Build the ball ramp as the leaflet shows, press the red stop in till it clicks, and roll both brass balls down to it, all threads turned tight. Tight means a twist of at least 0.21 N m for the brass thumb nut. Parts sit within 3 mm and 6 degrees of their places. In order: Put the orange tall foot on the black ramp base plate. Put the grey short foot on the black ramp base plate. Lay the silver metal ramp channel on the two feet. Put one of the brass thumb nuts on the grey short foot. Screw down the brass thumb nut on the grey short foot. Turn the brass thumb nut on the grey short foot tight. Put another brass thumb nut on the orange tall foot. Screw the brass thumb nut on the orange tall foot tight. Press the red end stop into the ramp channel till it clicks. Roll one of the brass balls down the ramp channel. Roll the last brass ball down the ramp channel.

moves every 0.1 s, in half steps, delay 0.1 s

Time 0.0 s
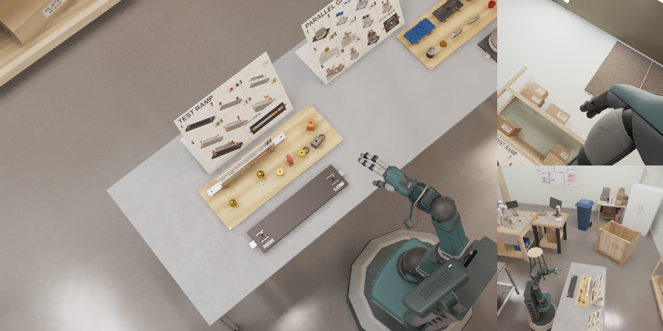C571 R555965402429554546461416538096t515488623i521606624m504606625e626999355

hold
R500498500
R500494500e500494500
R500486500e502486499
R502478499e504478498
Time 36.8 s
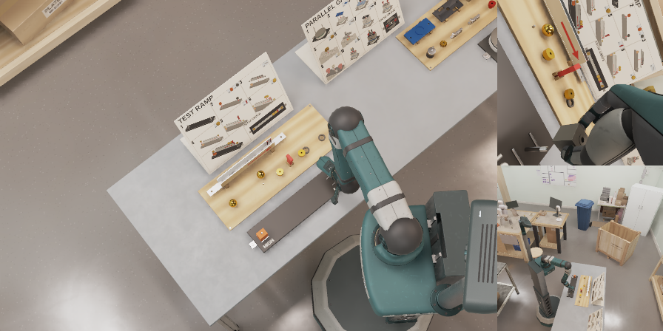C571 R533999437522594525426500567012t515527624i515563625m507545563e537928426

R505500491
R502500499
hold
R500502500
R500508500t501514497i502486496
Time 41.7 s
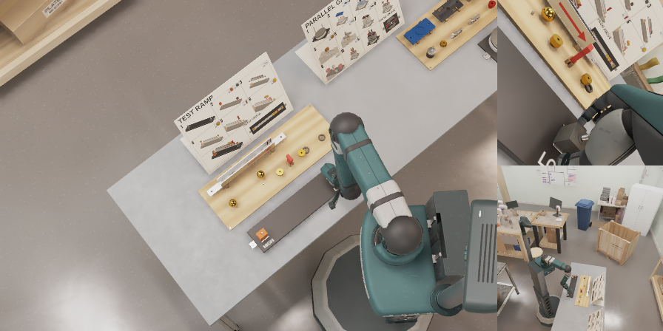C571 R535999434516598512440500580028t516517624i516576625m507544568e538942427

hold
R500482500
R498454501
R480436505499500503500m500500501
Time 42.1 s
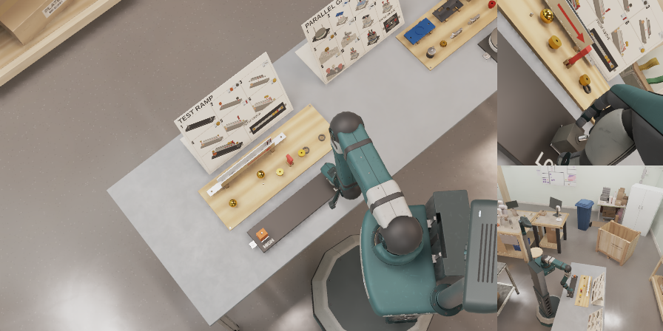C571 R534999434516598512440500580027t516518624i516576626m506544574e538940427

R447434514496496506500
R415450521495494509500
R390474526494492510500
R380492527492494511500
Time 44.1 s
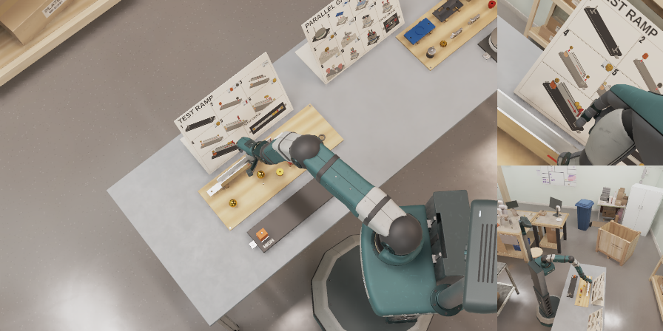C571 R455999452492599494438500578027t516518624i516576626m506544574e509933407

R496540495t500504500i500495500
R496542495t500503500i500496500
R496536497t500503500i500496500
R497526499t500503500i500495500
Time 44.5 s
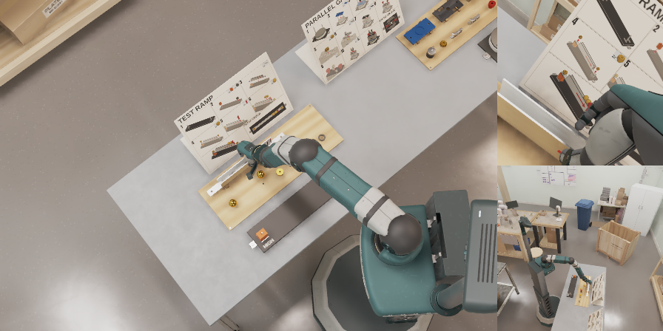C571 R455999451492599493438500578019t515523624i515570625m506544574e509940407

R499516498t500504500i500496500
R502508499500500500500t500504500i500496500
R500502500t500504500i500495500
Rt500504500i499500500
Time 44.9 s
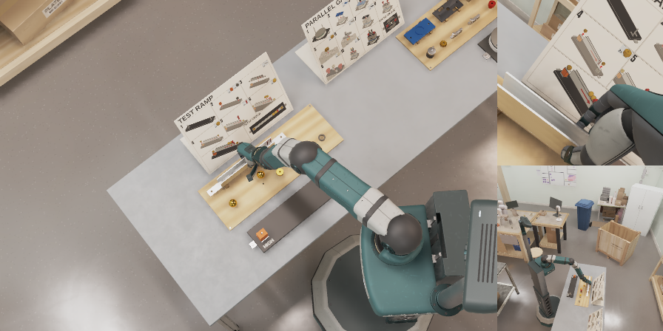C571 R454999451491599493438500578013t515527624i515566626m506544574e509944407

Rt500499500i500499500
Rt500506499i501492498m500500499
Rt501513496i502484495m500500497
Rt502519494i503480493
Rm500500497
R502488499t502519494i503481494m500500497
R500470500m500500497
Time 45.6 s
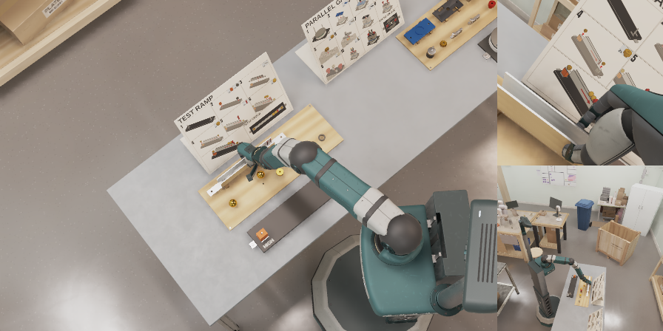C571 R454999451491599493438500578010t515529624i515564625m506544571e509944407

R500448500m500500497
R502432499
R515428486m500500497
R536438465
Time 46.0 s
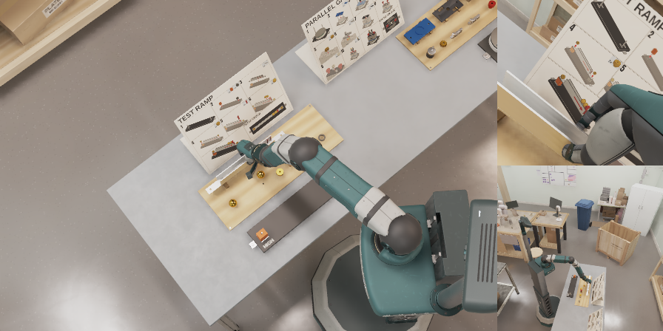C571 R455999450491599493438500578010t515529624i515564625m506544568e508935407

R558458446m500500497
R573480434
R576494428m500500497
R578500427
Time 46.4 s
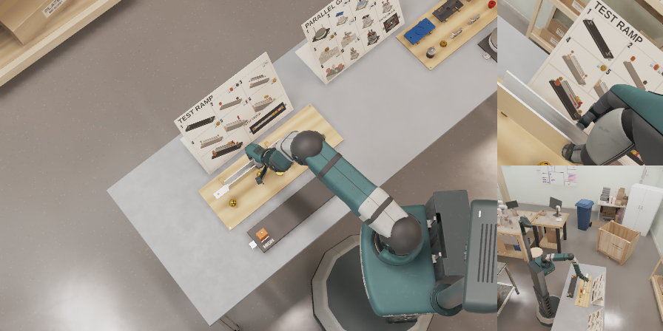C571 R465999441491599494438499578010t515529624i515564625m506544565e510920406

R578500427
R578500427
R578500427499498498500
R575500429
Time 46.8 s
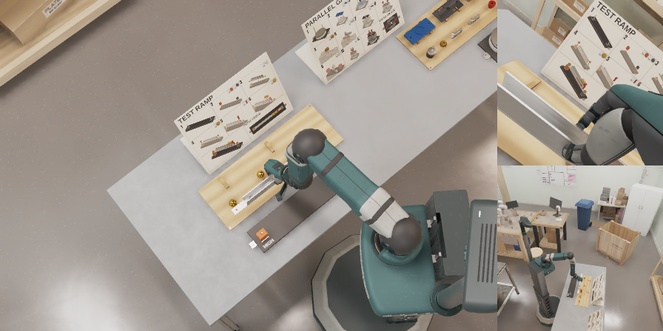C571 R482999425491599494438499578010t515529624i515564625m506544563e511916405

R568500434
R561502442500500500500
R549504454
R537508467
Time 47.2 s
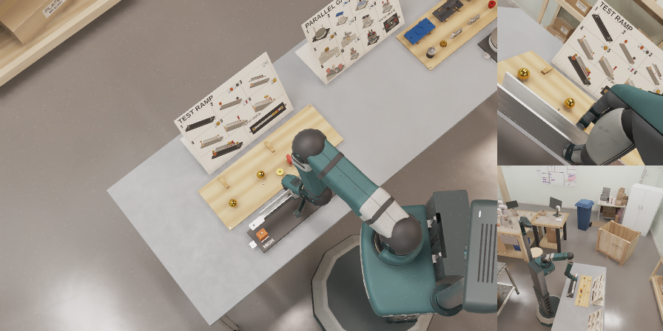C571 R497999412492599494437500578010t515529624i515564625m506544563e511918406

R523508478
hold
hold
hold
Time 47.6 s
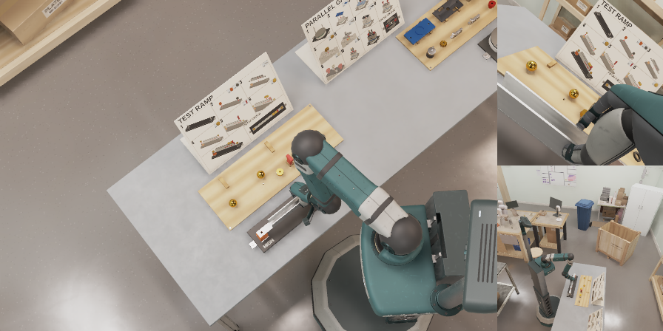C571 R502999407492599494438500578010t515529624i515564625m506544563e510921406

R499506503
R500514504
R501516502
R500512500
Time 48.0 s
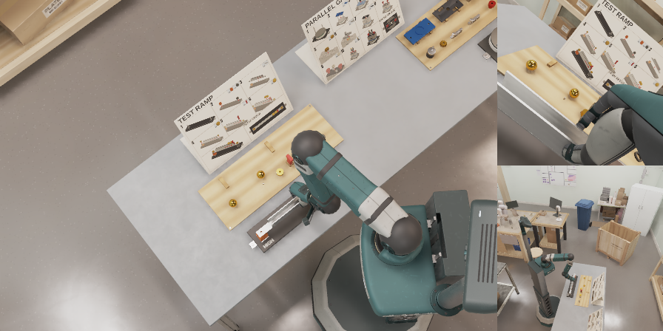C571 R502999407492599494438500578010t515529624i515564625m506544563e510923407

R500508500500500500500
R500506500
R501510502
R501514502
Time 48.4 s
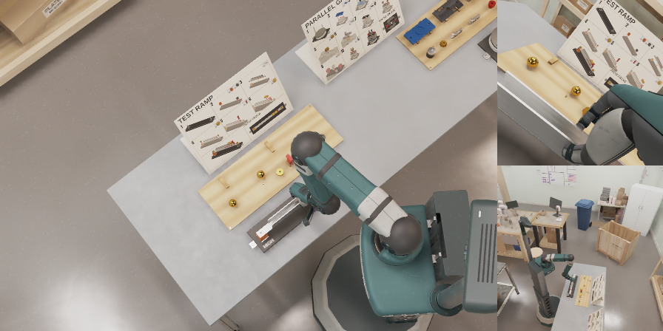C571 R502999407492599494438500578010t515529624i515564625m506544563e510925407

R503516501
R502514499
R502508499
hold
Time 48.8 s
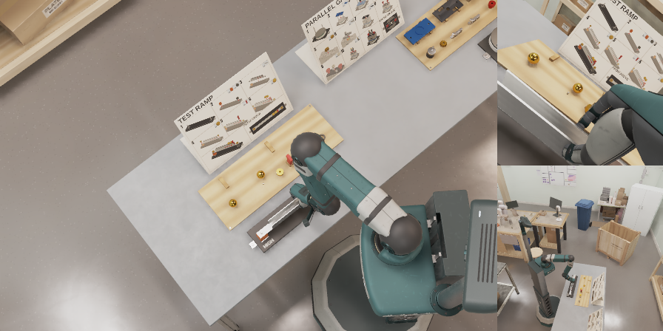C571 R502999408492600494438500578010t515529624i515564625m506544563e510929407

hold
R500498500
hold
hold
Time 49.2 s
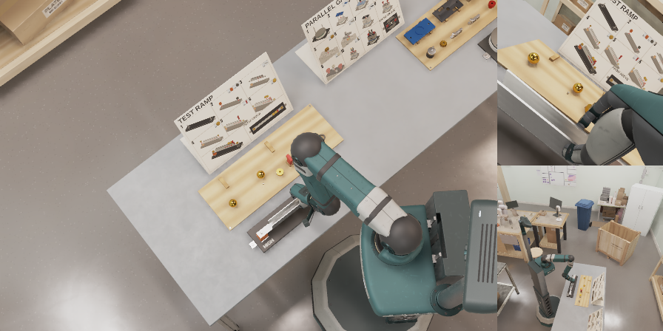C571 R502999408492600494438500578010t515529624i515564625m506544563e510929407

hold
R500502500t501516495i503484494m500501500
Rt500507498i501493498
R500502500t500499500i500501500m500499500
Rt500497500i500503500m500499500
Rt500496500i500505500
Rt500488500i500512500m500500504
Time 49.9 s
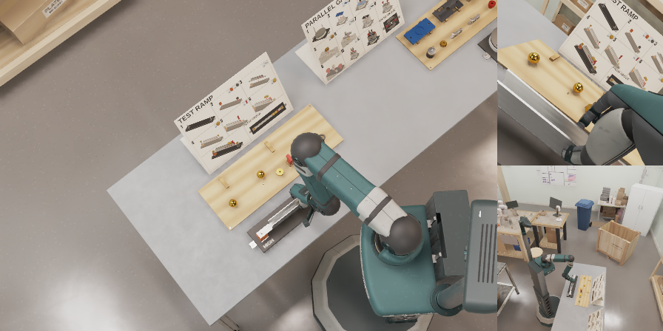C571 R502999407492600494438500578014t515527624i515566625m506544563e509929407

Rt500490500m500499506
Rt500493500i500507500m500501507
Rt500498500m500500506
Rm500500505
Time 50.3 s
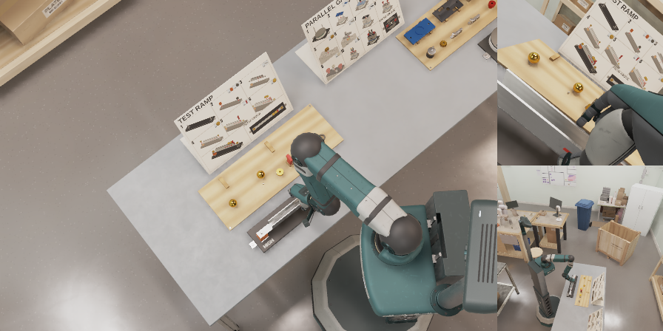C571 R502999407492600494438500578029t515517624i515577625m506544569e509929408

Rm500500504
Ri500499500
R501498502
R502478513500502500500
R502452528502504499500
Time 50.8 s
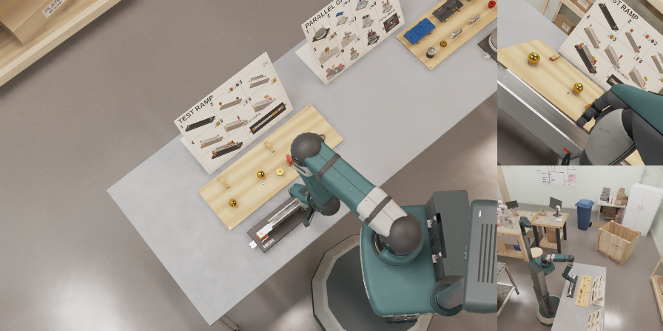C571 R502999408492600494438500578029t515517624i515577625m506544574e510929408

R505454562503508496500
R509476598504512494500
R510492624504514494500
R512496632505512493500
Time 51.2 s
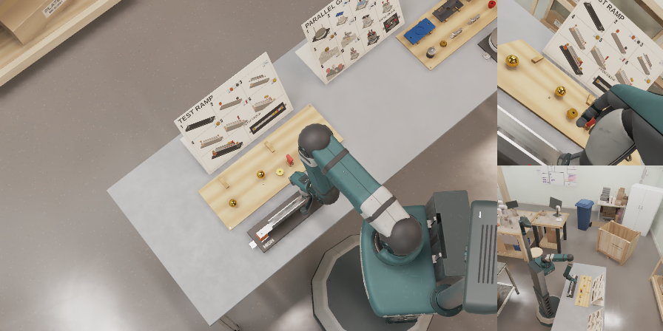C571 R503999420494600496442500582029t515517624i515576625m506544574e516919412

R513498634505510491500
R514500631505508491500
R512522614504506494500
R510548591505504496500
